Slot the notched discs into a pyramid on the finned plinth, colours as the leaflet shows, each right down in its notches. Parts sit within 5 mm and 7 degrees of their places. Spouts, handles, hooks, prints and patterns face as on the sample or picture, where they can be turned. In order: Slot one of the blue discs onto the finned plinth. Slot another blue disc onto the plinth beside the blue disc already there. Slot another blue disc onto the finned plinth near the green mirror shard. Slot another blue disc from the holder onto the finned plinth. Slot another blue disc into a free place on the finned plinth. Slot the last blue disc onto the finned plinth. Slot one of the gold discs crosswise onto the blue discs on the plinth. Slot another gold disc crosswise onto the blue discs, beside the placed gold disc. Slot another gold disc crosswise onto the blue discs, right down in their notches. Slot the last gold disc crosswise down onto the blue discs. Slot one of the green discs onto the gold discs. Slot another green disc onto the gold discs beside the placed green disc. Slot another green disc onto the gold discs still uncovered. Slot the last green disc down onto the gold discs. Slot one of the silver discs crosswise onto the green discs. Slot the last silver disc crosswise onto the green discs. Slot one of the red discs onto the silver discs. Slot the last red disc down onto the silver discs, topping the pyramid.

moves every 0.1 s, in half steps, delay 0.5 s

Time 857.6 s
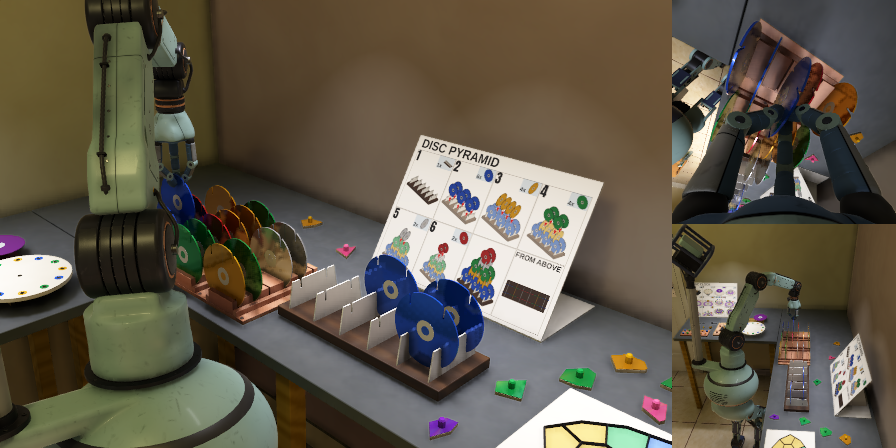C523 R417626623500600498573502568000t500492646i505505645m495505646e420535541

R574474426498500500500
R576482425
R578488423i478482480m522481479
R578494423500500500500
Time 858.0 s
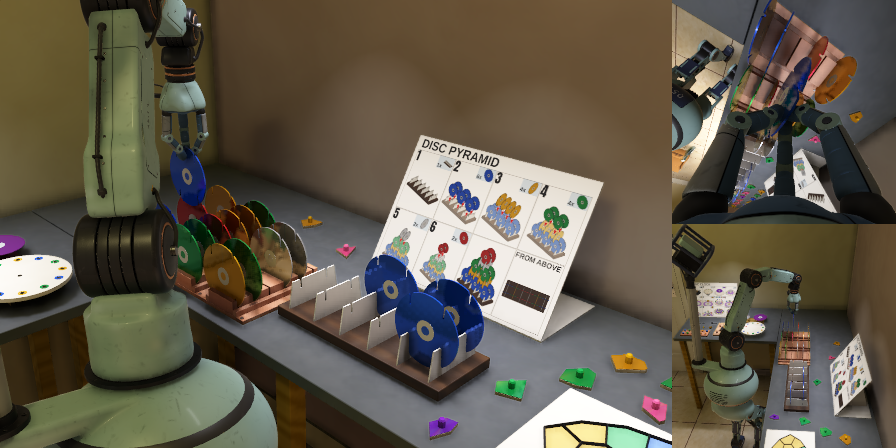C523 R429609610499600498573502569000t500492646i505505645m495505646e423526527

R578498423
R580500423
R578504425
R578508425
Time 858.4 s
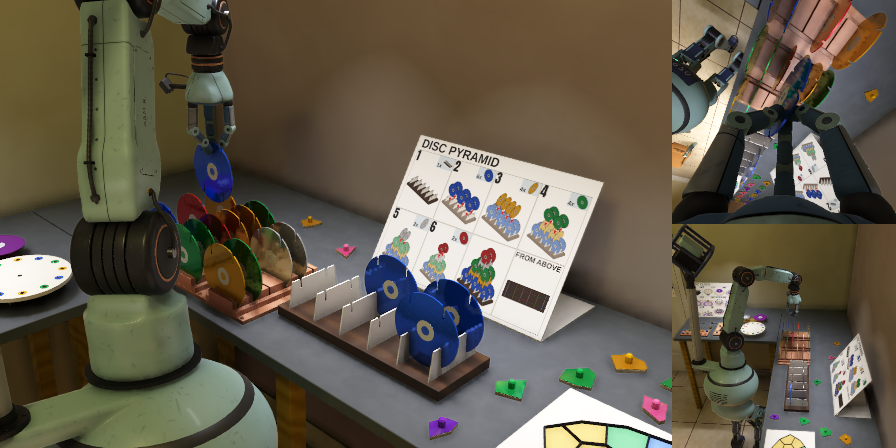C523 R444605596499600498573502569000t500492646i505505645m495505646e425521514

R580512423
R580514423498500500500
R578516425
R578518425
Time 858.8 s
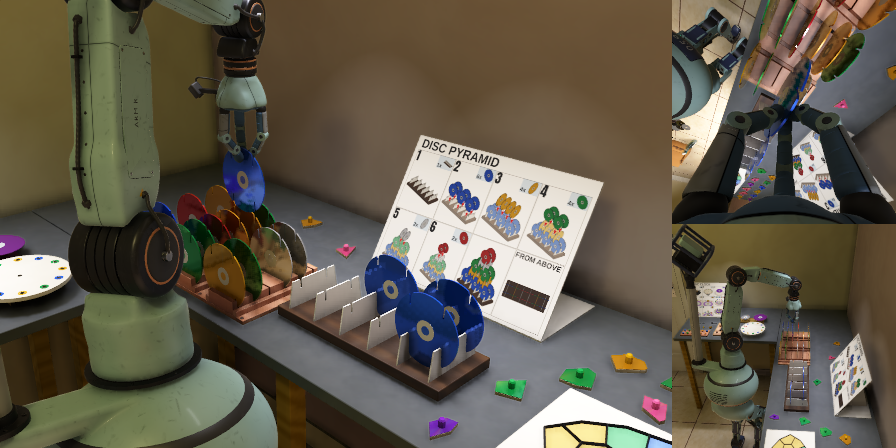C523 R463605577498600499573502569000t500492646i505505645m495504646e424518505

R578522423
R578524423
R578526425
R578530427500500500500i479482481
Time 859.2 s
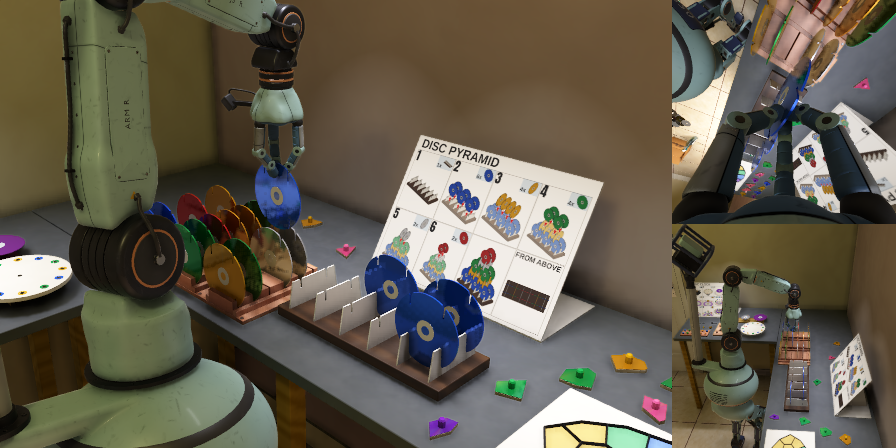C523 R480607561497600499573503569000t500492646i505505645m495504646e424518502

R571532432
R563532441
R550532452
R537532465
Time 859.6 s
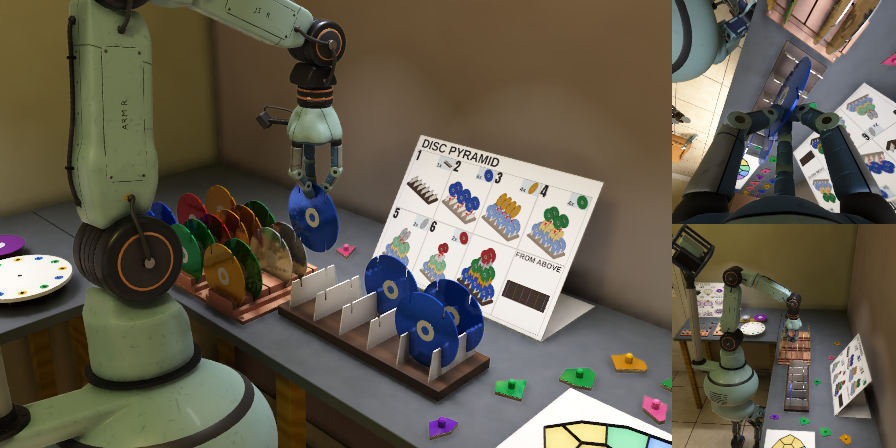C523 R497612544497600499573503569000t500492646i505505645m495504646e429518503

R521530482m521481480
R507524493
R502516498
R500510500
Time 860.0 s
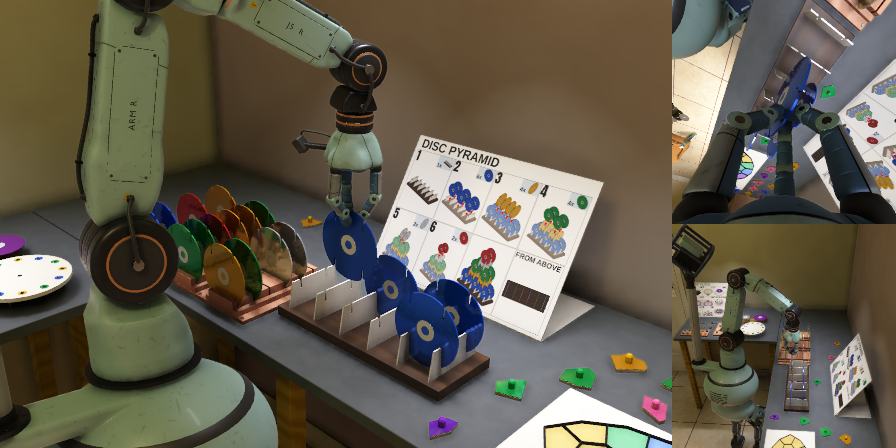C523 R509618532497600500573502568000t500492646i506505645m495504646e438519505

hold
R500502500
hold
hold
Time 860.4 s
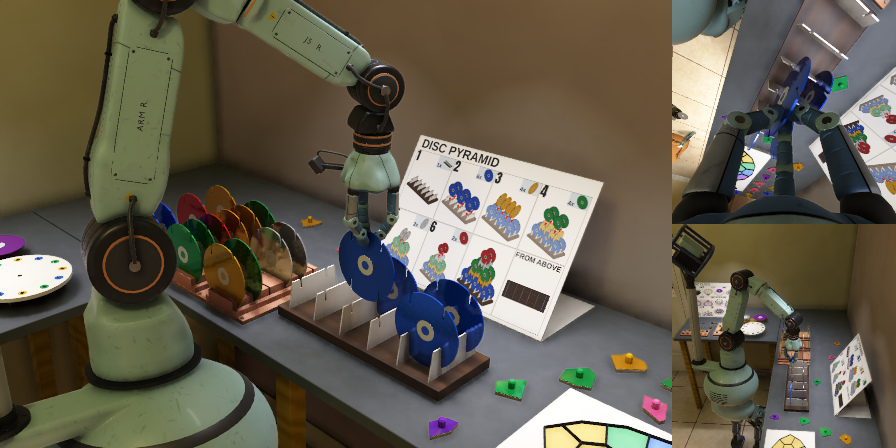C523 R513624529497600499573502569000t500492646i506504645m495504646e442520506

hold
R500508500500498500500
R500518498502498500500i480481481m521480480
R500528498
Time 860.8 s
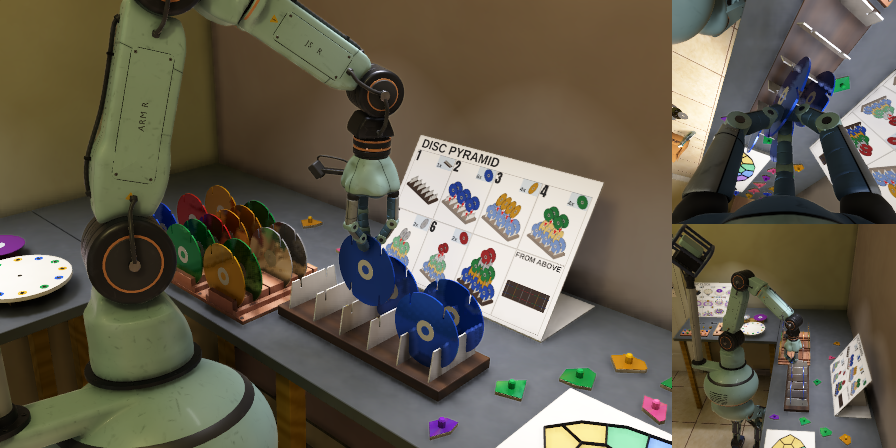C523 R513625528497600499573502568000t500492646i506504645m495504646e442520506

R500534500
R500534500
R500532500
R498546500i476485480m524485479
R498558500
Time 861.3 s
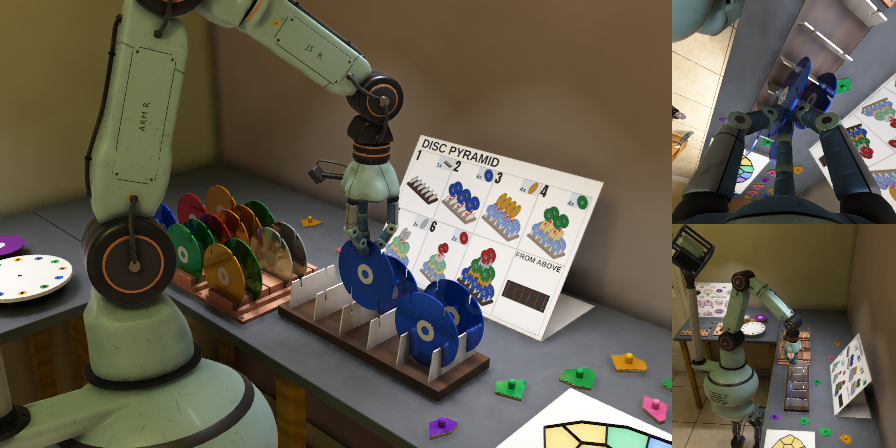C523 R513628528498600500572502569000t500492647i506504645m495504646e444520507

R500556500
R500546498
R498534498
R498526498t500521487i476483480m524483480
